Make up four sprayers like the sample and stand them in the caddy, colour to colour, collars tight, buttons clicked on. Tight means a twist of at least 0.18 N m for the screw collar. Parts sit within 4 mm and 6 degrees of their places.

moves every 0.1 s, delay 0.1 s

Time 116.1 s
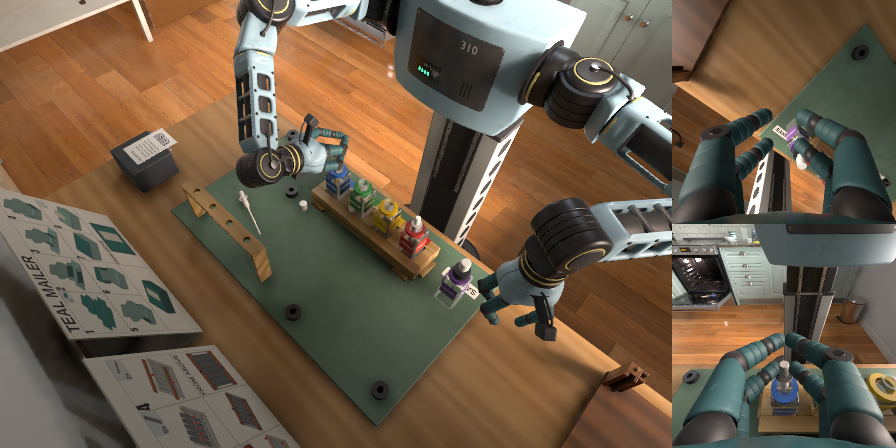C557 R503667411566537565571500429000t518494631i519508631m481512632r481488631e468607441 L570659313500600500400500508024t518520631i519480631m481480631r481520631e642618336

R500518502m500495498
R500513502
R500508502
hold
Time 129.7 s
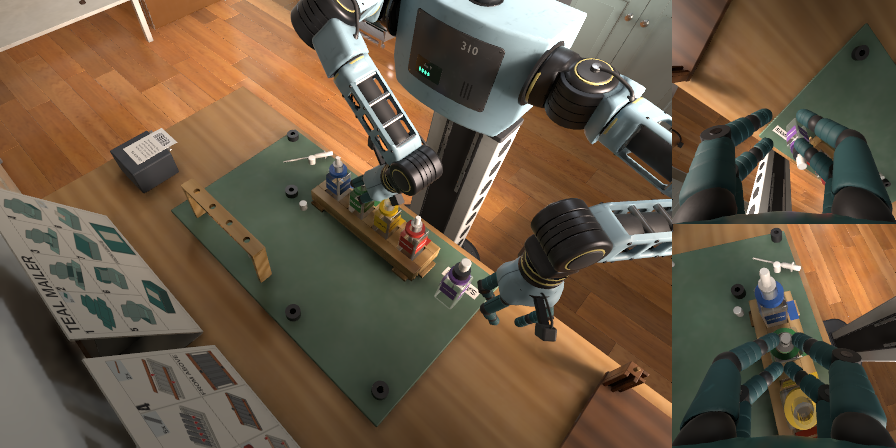C557 R519679393471581551587500550013t518487631i519516631m481508631r481491631e497597420 L570659313500600500400500508024t518520631i519480631m481480631r481520631e642618336

Rt500494500i500504500
Ri500501500m500508500
hold
hold
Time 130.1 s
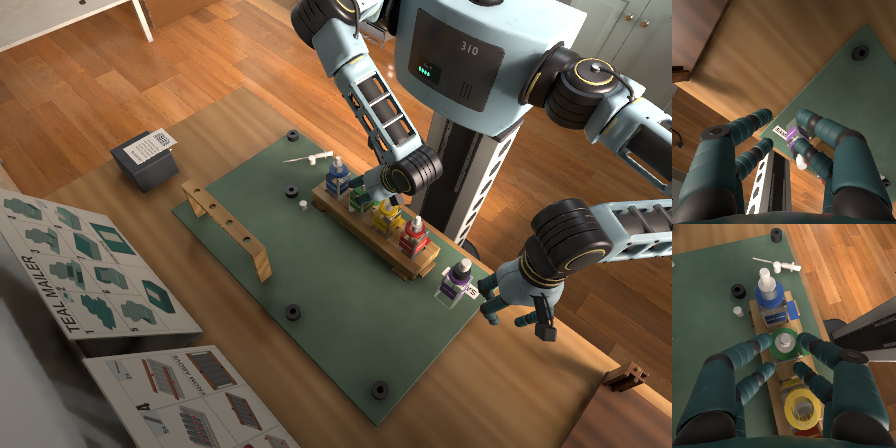C557 R519679393471581551587500550024t518480631i519520631m481520631r481481631e497597420 L570659313500600500400500508024t518520631i519480631m481480631r481520631e642618336

Rr500499500
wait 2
R500490502 L497493508499498500500t500501500i500499500m500499500r500501500
R499480502 L492487516499496500500
R497467504499500500500 L484483533500492499500
R491460507498500499500 L476484549500488499500
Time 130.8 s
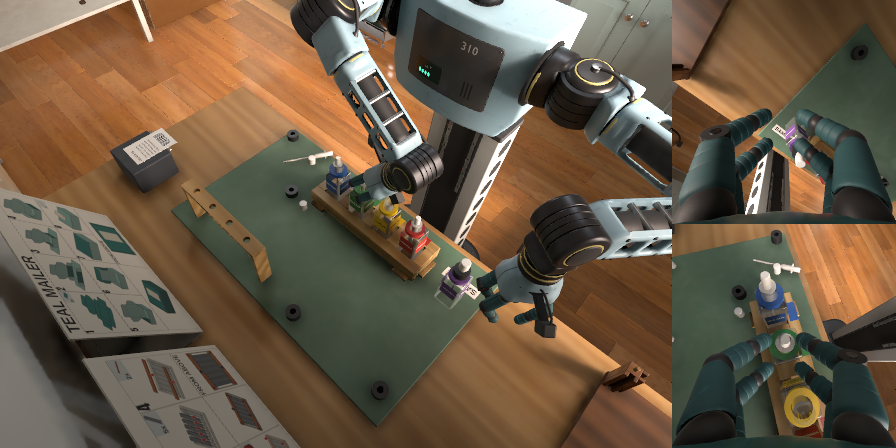C557 R519675393471581551587500550024t518480631i519520631m481520631r481480631e496594421 L569657315500600499400500505025t518521631i519479631m481479631r481520631e640618335

R477460517496500498500 L469489563500484498500
R462464527494500496500e479480522 L464494570500480498500e463497485
R447471536491500494500e452470559 L462499574501477498500
R439476542488500493500e446475573 L462502576501474498500
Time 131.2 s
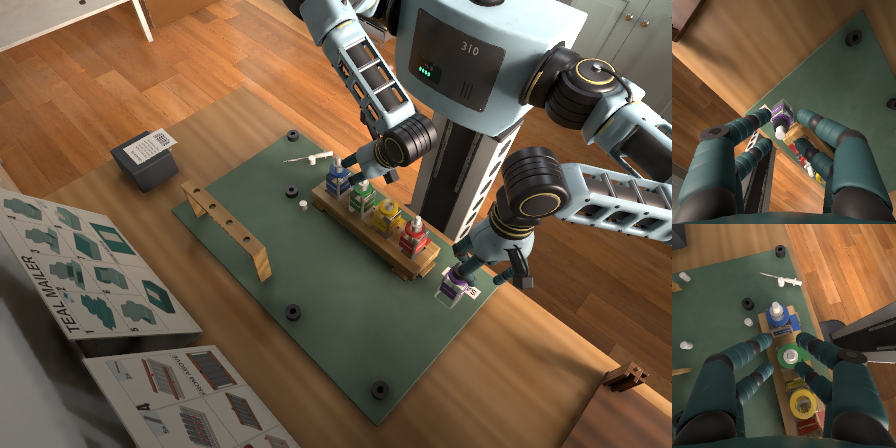C557 R511663397472584547587501550024t518480631i519520631m481520631r481480631e487584433 L559654333502600499401502488026t518521631i519479631m481479631r481521631e630617330

R434480546486500492500e445483585 L463505576501472498500
R433485547486500492500e451494592 L463507576502471498500
R433489548485500491500e458505598 L464509575502470498500
R433491547485500491500e467515602 L464511575502469498500e427504501
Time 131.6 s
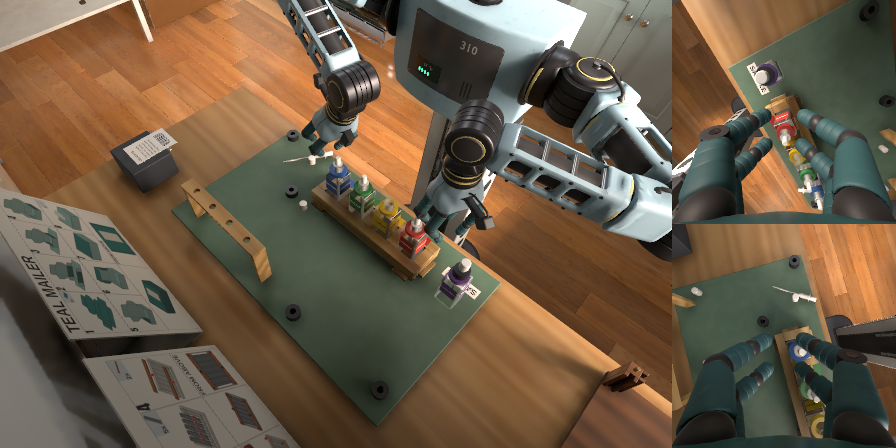C557 R491657410480592533587500550024t518480631i519520631m481520631r481480631e470580461 L547655357504600501409504459026t518521631i519479631m481479631r481521631e610616327

R432494548485500491500 L464513575502468498500
R432496547485500491500e483543599 L464515575503468499500
R432499548485500492500e492552591 L464516574503468499500
R432501547486500493500 L465517573503468499500
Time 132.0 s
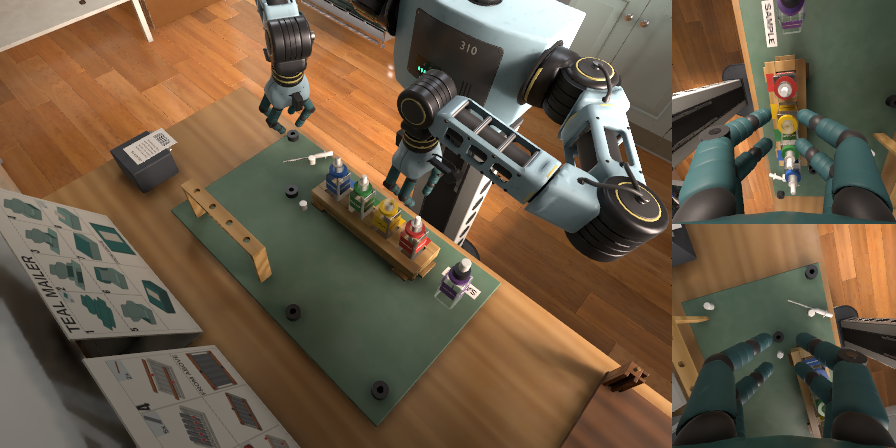C557 R469655424491598516587499550024t518480631i519520631m481520631r481480631e463591493 L535660380506600504428507431026t518521631i519479631m481479631r481521631e587617330

R435504546488500494500 L465519572503468499500
R440507543490500495500 L466521572503468500500
R452510535493501497500 L466524571503468500500
R465512525496501498500 L467526571504469500500
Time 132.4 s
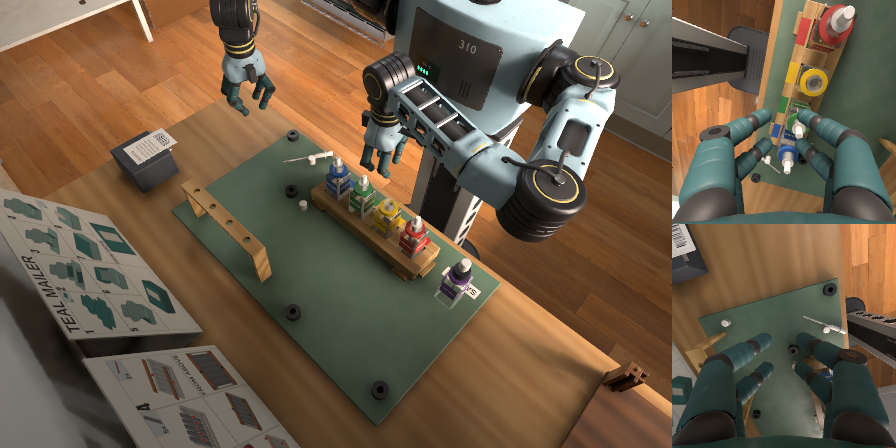C557 R449656437499600502586500550024t518480631i519520631m481520631r481480631e465606512 L523666402506600508456510411026t518521631i519479631m481479631r481521631e566618340

R480510515 L468529570504470501500
L468532569503471501500
R497502503500500501500 L470537567503473502500
L471542565503475502500
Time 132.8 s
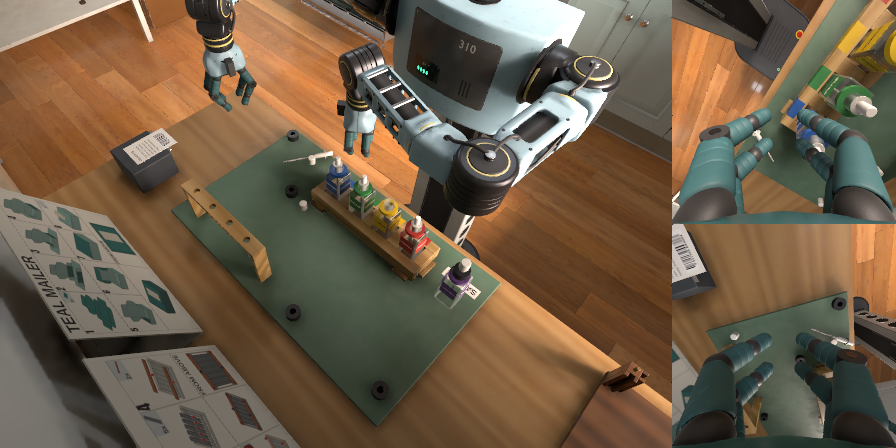C557 R442659442501600500587499550024t518480631i519520631m481520631r481480631e466608515 L513675424503599512487512402026t518521631i519479631m481479631r481521631e551623356

L475547558503478502500
L479550550502481502500
L485546536502486502500
L491539524502490502500
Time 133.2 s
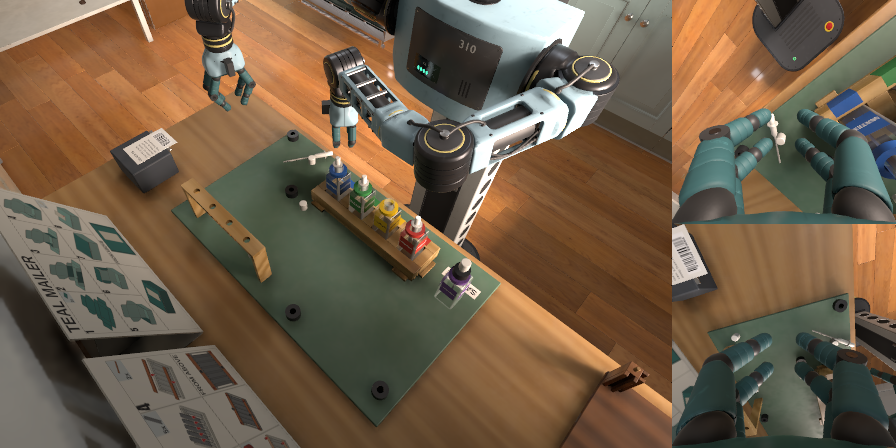C557 R441660443500600500587500550024t518480631i519520631m481520631r481480631e466608515 L504690442500599514510514401026t518521631i519479631m481479631r481521631e544630371

L496525512501494502500
hold
hold
hold
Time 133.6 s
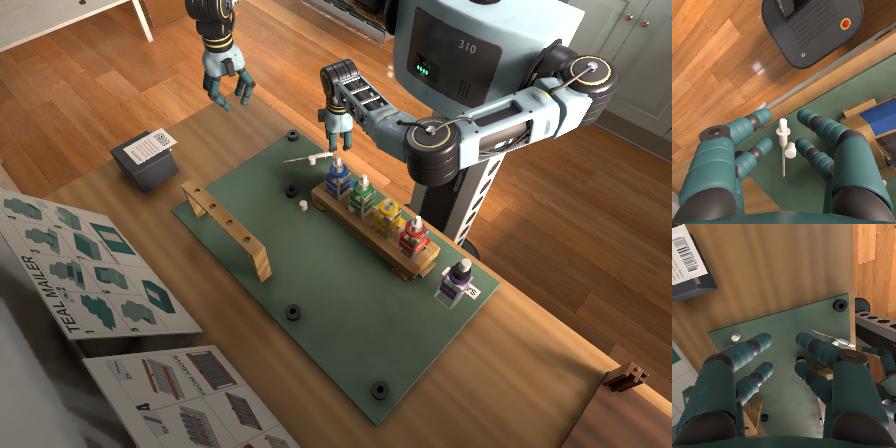C557 R441660442500600500587500550024t518480631i519520631m481520631r481480631e466608515 L502697447498599515517515402026t518521631i519479631m481479631r481521631e544633374

hold
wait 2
R503499499
R503499498 L501500499
hold
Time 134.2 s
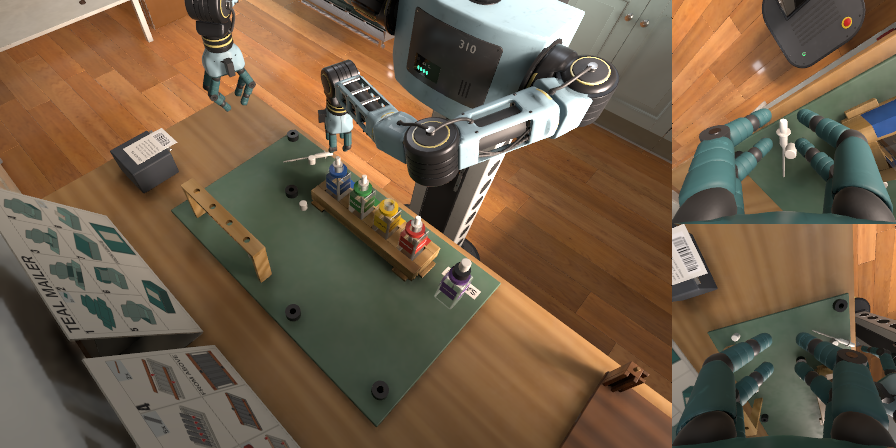C557 R442660442500600500587500550024t518480631i519520631m481520631r481480631e466608515 L502698447497599515517515403026t518521631i519479631m481479631r481521631e544633374

hold
hold
hold
L502509502
L502518504
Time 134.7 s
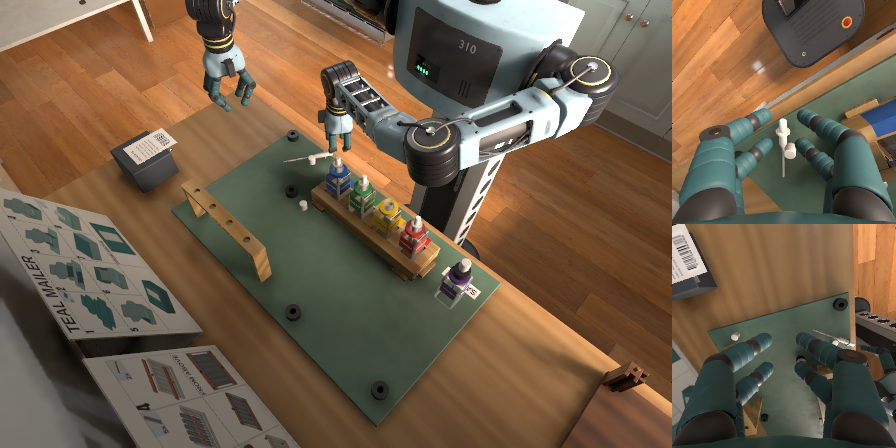C557 R442660442500600500587500550024t518480631i519520631m481520631r481480631e466608514 L502698446497599515517515403026t518521631i519479631m481479631r481521631e544633374

L502525505
L501526506e503519509
L501522504e505521507
L501516503e505520506
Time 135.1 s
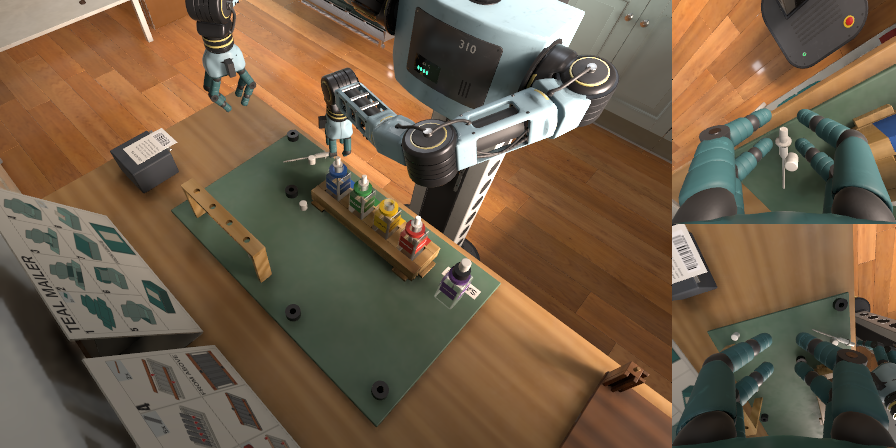C557 R442660442500600500587500550024t518480631i519520631m481520631r481480631e466608514 L502705448498599515517515403026t518521631i519479631m481479631r481521631e544638377

hold
R502499500
L501501500
Lt500496500i500505500m500504500r500496500
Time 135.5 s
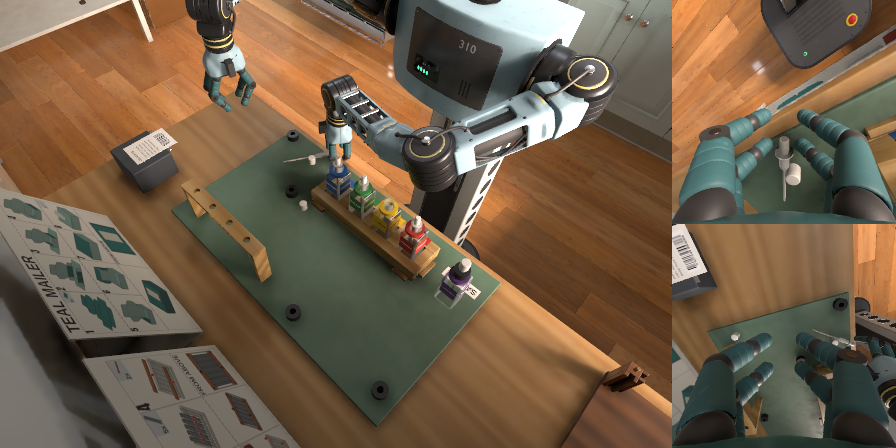C557 R442660442500600500587500550024t518480631i519520631m481520631r481480631e466608514 L502708449498599515517515403026t518521631i519479631m481479631r481521631e545641377

hold
Lt500496500i500505500r500496500
Lt500496500i500505500m500504500r500496500
Lt500496500i500505500m500504500r500496500
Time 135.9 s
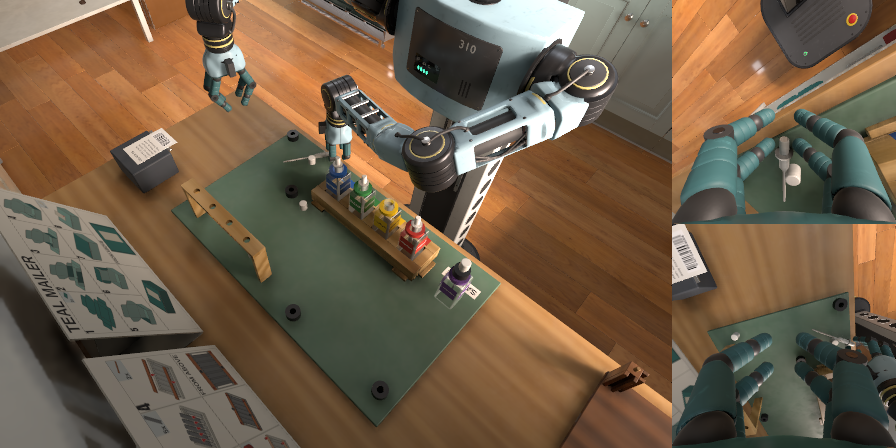C557 R442660442500600500587500550024t518480631i519520631m481520631r481480631e466608515 L502709449497599515517515403017t518517631i519484631m481483631r481517631e545641377

Lt500496500i500505500m500504500r500496500
Lt500496500i500505500m500504500r500496500
Lt500496500i500505500m500504500r500496500
Lt500496500i500505500m500504500r500496500
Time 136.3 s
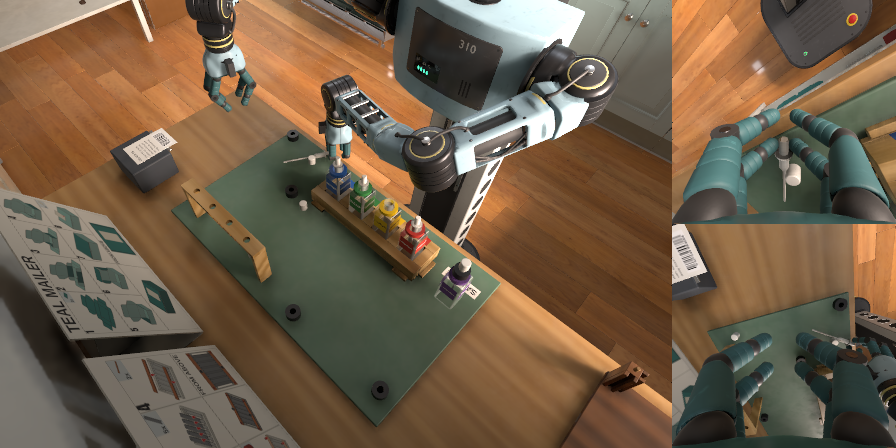C557 R442660442500600500587500550024t518480631i519520631m481520631r481480631e466608515 L502709449497599515517515403007t518512631i519489631m481487631r481513631e545641377

Lt500496500i500505500m500499500r500501500
Lt500496500i500504500
Lt500496500i500503500
Lt500499500i500503499m500504499r500496499
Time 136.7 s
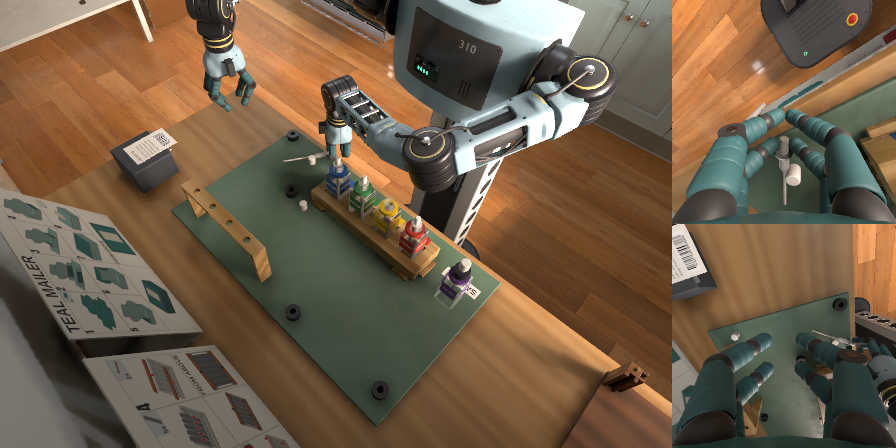C557 R442660442500600500587500550024t518480631i519520631m481520631r481480631e466608515 L502709449497599515517515403000t518508631i519494631m481486631r481514631e545641377

Lt500497498i500506497m500507498r500493498
Lm500507498r500493498
hold
Lt500497499r500494498
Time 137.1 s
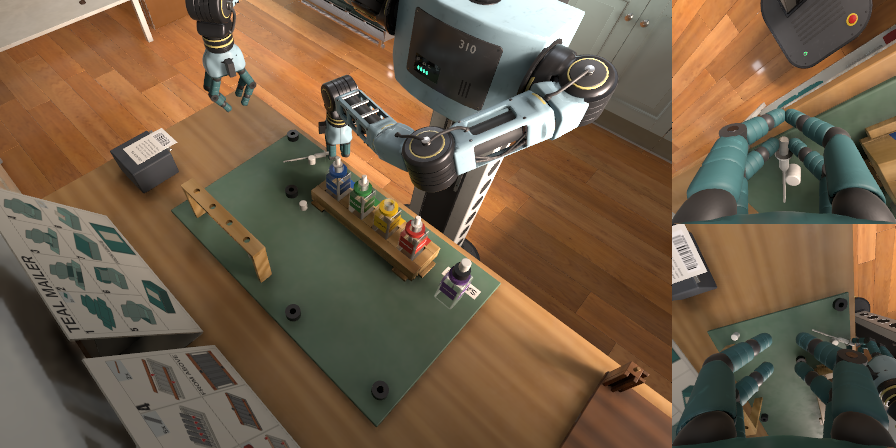C557 R442660442500600500587500550024t518480631i519520631m481520631r481480631e466608515 L502709449497599515517515403000t518507631i519495631m481488631r481512631e545641377

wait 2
L501489500
L501477500
L501458500
L502444499501500500500
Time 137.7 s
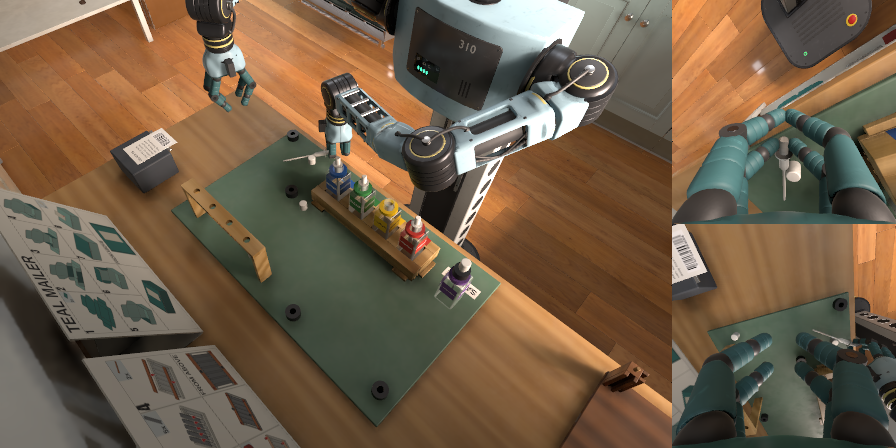C557 R442660442500600500587500550024t518480631i519520631m481520631r481480631e466608515 L502705449497599515517515403000t518507631i519495631m481488631r481512631e545639376

L503433496501499497500
L505429491501497493500
L509429481502493486500
L513431470503490480500
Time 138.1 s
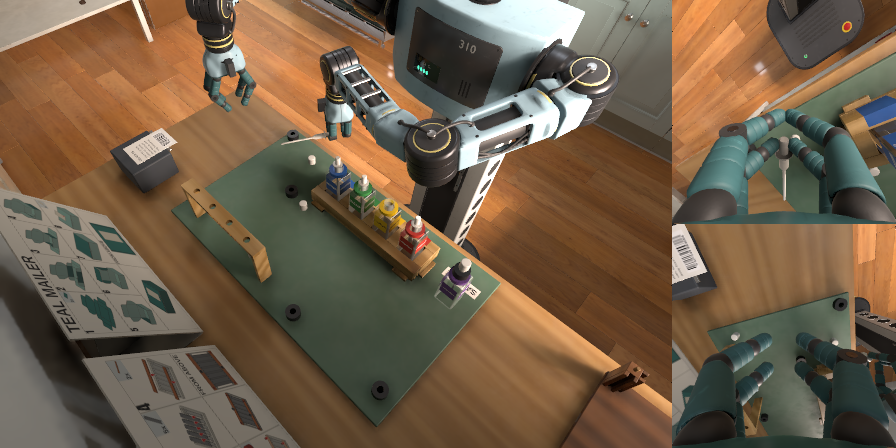C557 R442660442500600500587500550024t518480631i519520631m481520631r481480631e466608515 L503684447501599516519516403000t518507631i519495631m481488631r481512631e544631373

L516435461504487474500e504473479
L518438455506485470500e508466473
L520442452509483467500e511461469
Re500500500 L520444450511482466500e516462467
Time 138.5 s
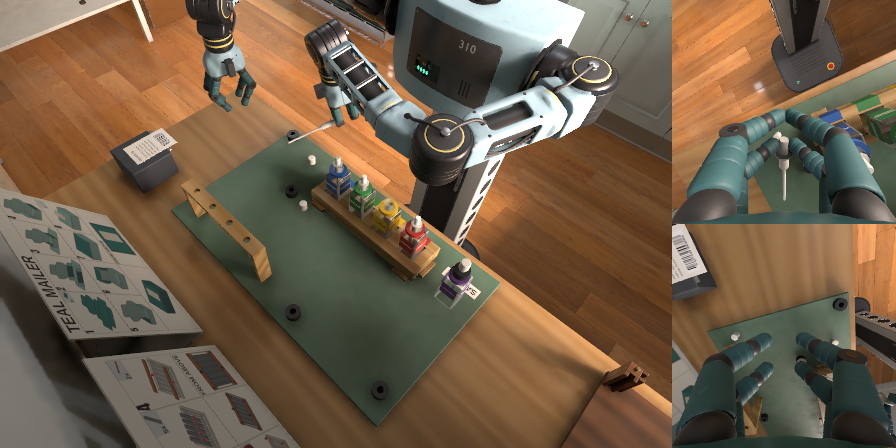C557 R442660442500600500587500550024t518480631i519520631m481520631r481480631e466608515 L508664435524594523537513408000t518507631i519495631m481488631r481512631e546621365

L521446449514481466500e521466465
L521449448516481466500e526471464
L522451446519481466500e529476464
L523454444521481467500e533479464
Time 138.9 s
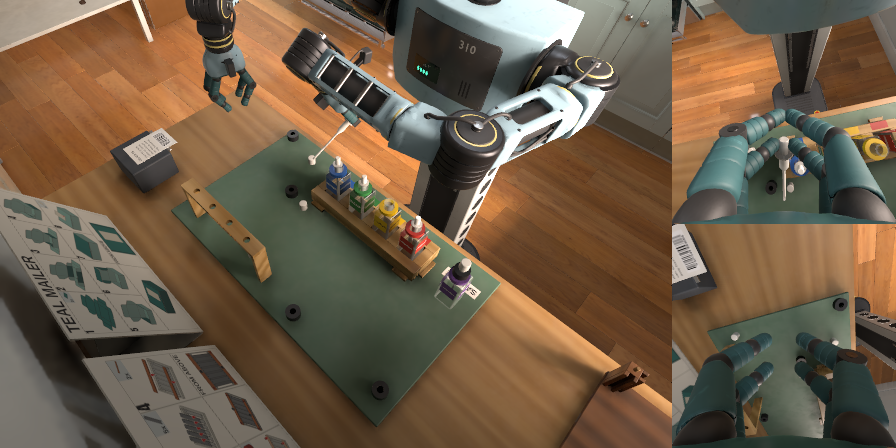C557 R442659442500600500587500550024t518480631i519520631m481520631r481480631e466608515 L515648420548576543559509419000t518507631i519495631m481488631r481512631e554611353

L524457441523481469500e537482464
L526461439523482471500e542485465
L527469437523483475500e543487468
L528480437522484478500e541491472
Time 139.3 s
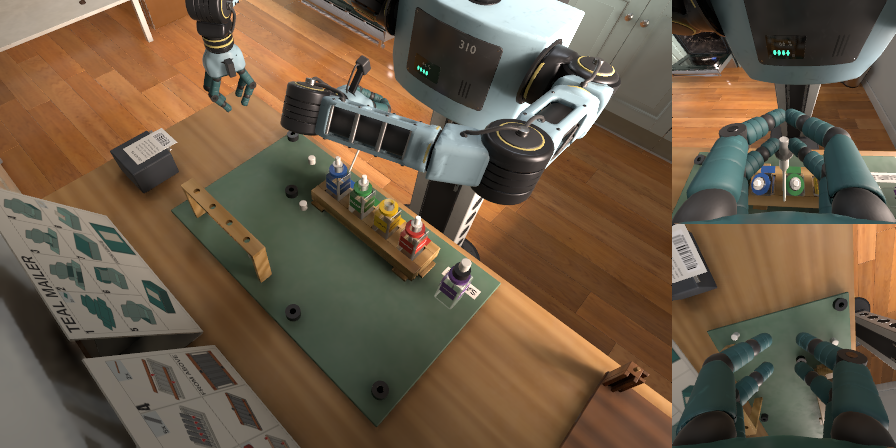C557 R442660442500600500587500550024t518480631i519520631m481520631r481480631e466608515 L522634402557545569576504435000t518507631i519495631m481488631r481512631e567606341

L525499445520487482500e534501478
L520516456517489486500e526516482
L514528471513492490500e514524488
L508531483509495493500
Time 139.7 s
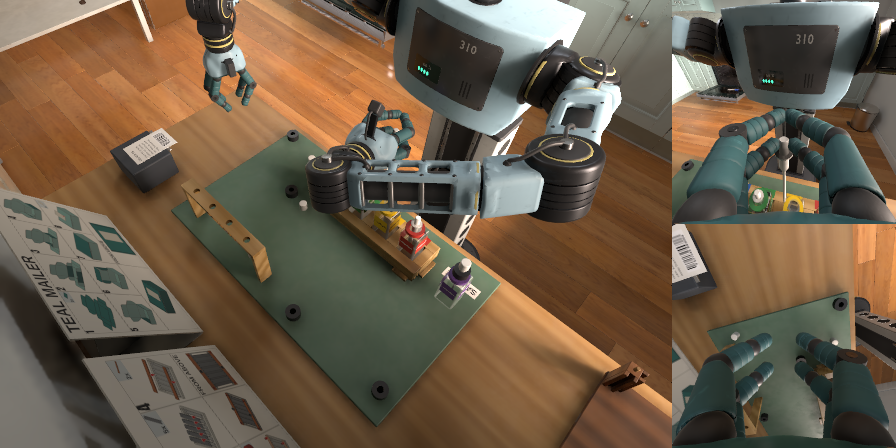C557 R442659442500600500587500550024t518480631i519520631m481520631r481480631e466608515 L529633386551519584585501447000t518507631i519495631m481488631r481512631e577608334

L505523492505497496500
L503513498
hold
hold
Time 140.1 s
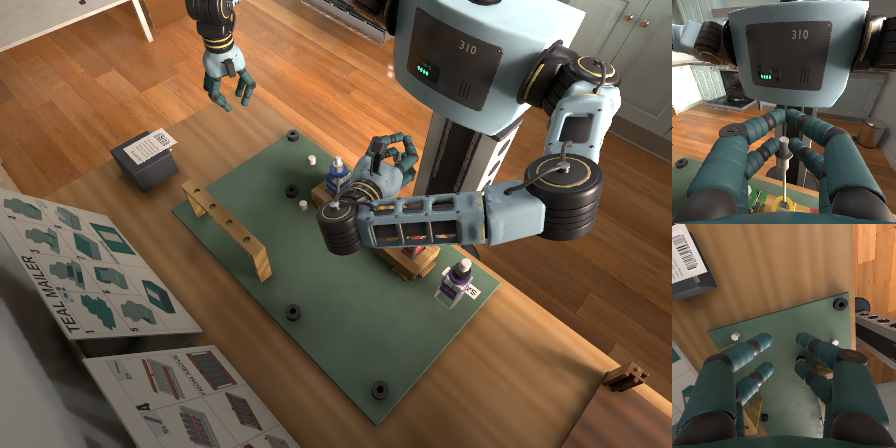C557 R442660442500600500587500550024t518480631i519520631m481520631r481480631e466608515 L531640383549511587587500451000t518507631i519495631m481488631r481512631e578612334

L502500500
hold
L502503499
L501509499501500501500t500498499i500504498
L501515500m500505499r500495499
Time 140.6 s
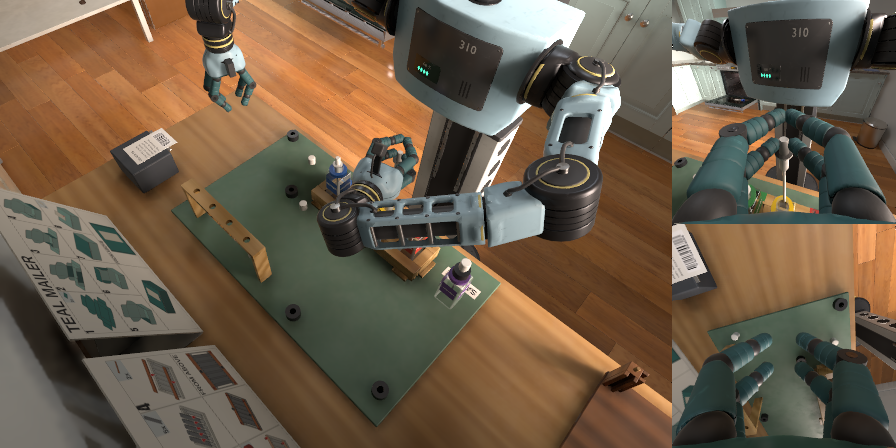C557 R442660442500600500587500550024t518480631i519520631m481520631r481480631e466608515 L531641383549511587587500451000t518507631i519495631m481488631r481512631e577613334

L501520500i500504499
L502523500
L502526500
L502528500m500504498r500495498
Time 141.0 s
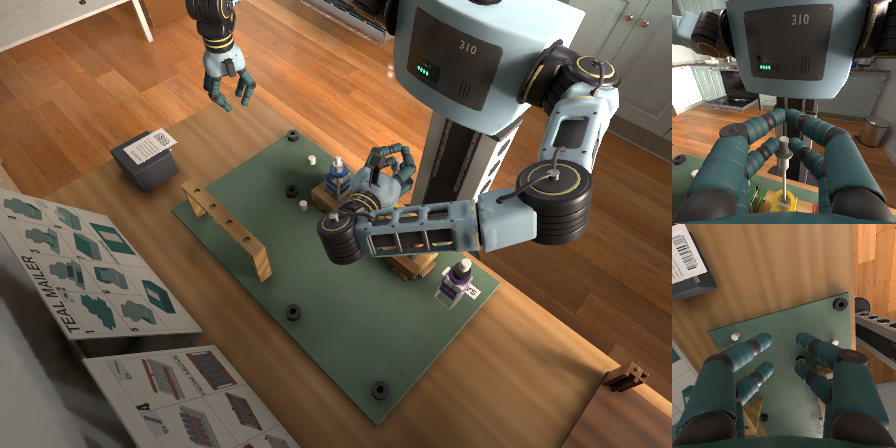C557 R442660442500600500587500550024t518480631i519520631m481520631r481480631e466608515 L531648383549510587587501451000t518508631i519495631m481488631r481512632e576616334

L501532500
L501534499
L501535499
L501533499
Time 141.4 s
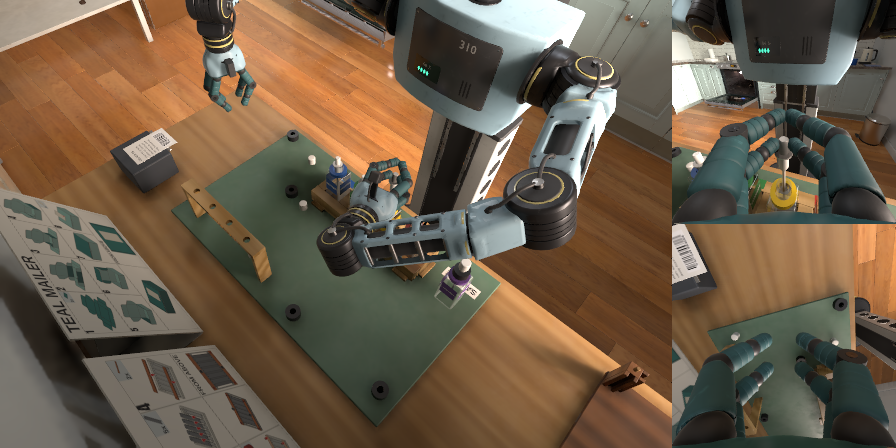C557 R442660442500600500587500550024t518480631i519520631m481520631r481480631e466608515 L530658382549510587587501451000t518508631i519495631m481487631r481512631e574622335

L501530500500500501500
L502527500
L502524500
L502521500
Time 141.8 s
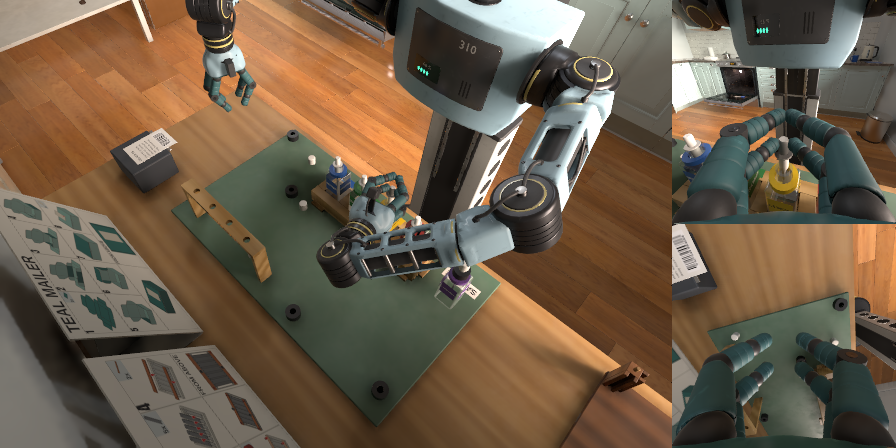C557 R442659442500600500587500550024t518480631i519520631m481520631r481480631e466608515 L530667382549510587587502451000t518508631i519495631m481487631r481512631e572627337

L502516500
L502511500
hold
hold
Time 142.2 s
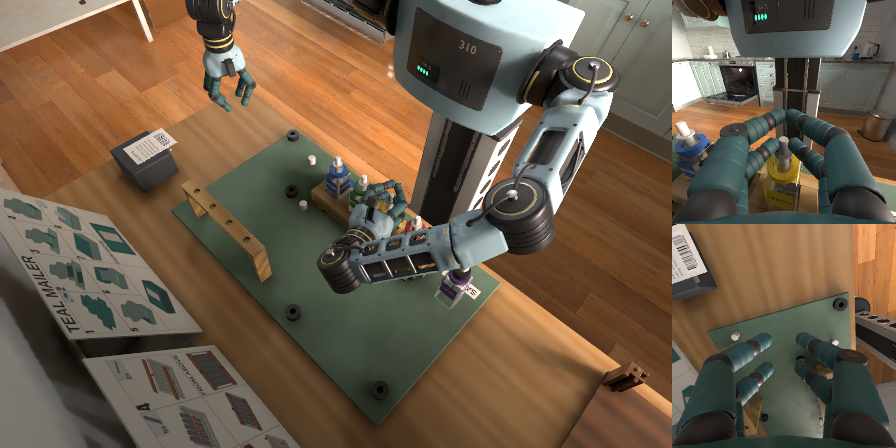C557 R442660442500600500587500550024t518480631i519520631m481520631r481480631e466608515 L530672382549510587587502451000t518508631i519495631m481487631r481512631e571630338

hold
hold
Li500503499r500496499
Lt500502500i500499499m500502499r500499499
Lt500508501i500491500m500496500r500504500
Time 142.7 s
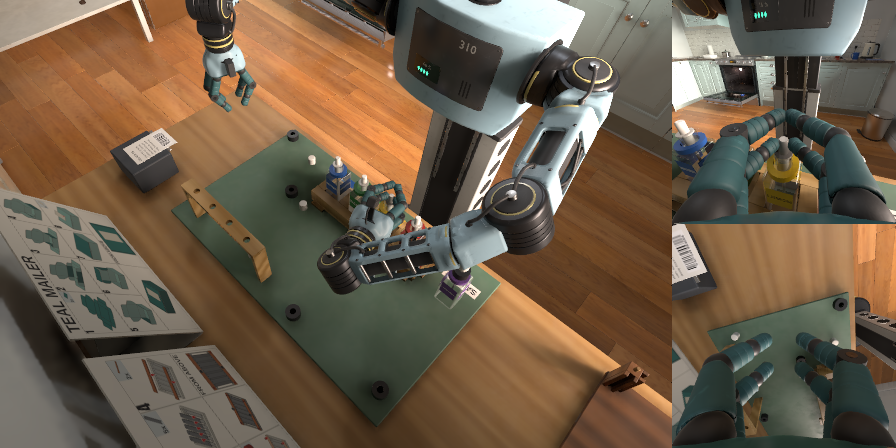C557 R442660442500600500587500550024t518480631i519520631m481520631r481480631e466608515 L530672382549510587587502451000t518508631i519494631m481487631r481512631e571630338

Lt500511501i500486500m500493500r500508500
Lt500510500i500487500m500493500r500508500
Lr500505500
hold
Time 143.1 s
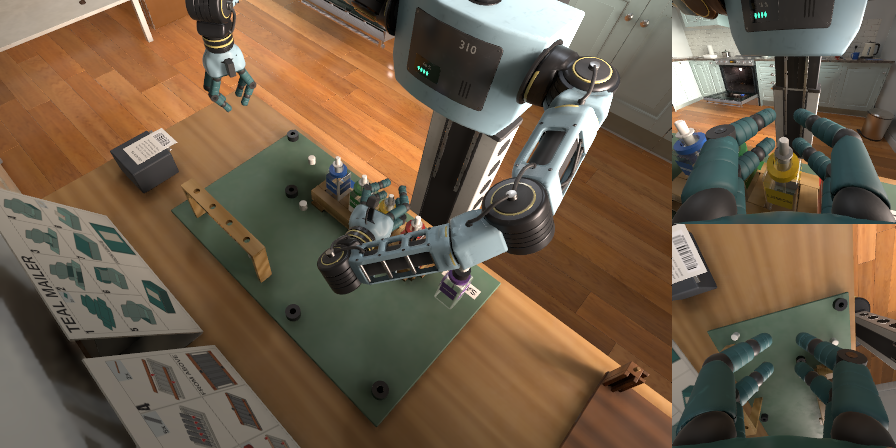C557 R442660442500600500587500550024t518480631i519520631m481520631r481480631e466608515 L530672382549510587587502451020t518519631i519482631m481481631r481519631e571630338

hold
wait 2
R505504497500494500500t500490500i500510500m500510500r500490500 L501489501
R510509494500486500500 L502478500
R515516490500474500500 L504466496498501502500
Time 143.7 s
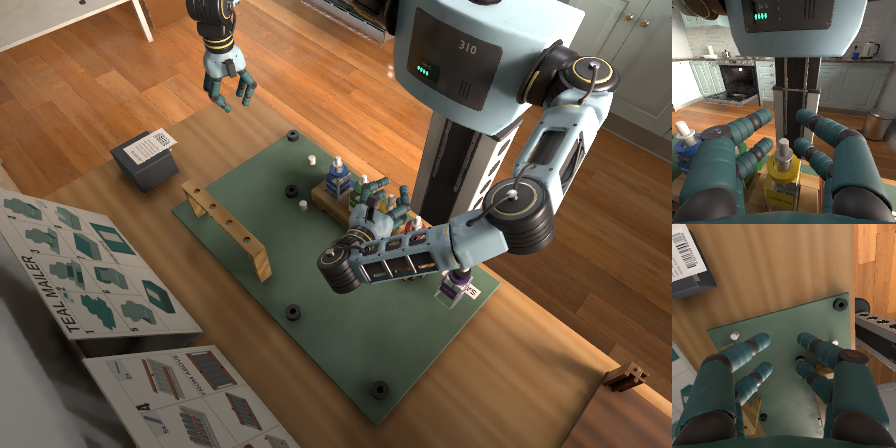C557 R443661441500600500584500554037t518473631i519526632m481526631r481474631e466608514 L530669382549510587587502451024t518520631i519480631m481480631r481520631e572628338

R519521487500463500500 L508460488494501504500
R521523486500455500500e494504491 L517462473488502509500
R521524486500449500500 L526468457481502513500
R521523486500446500500 L533478444474503518500
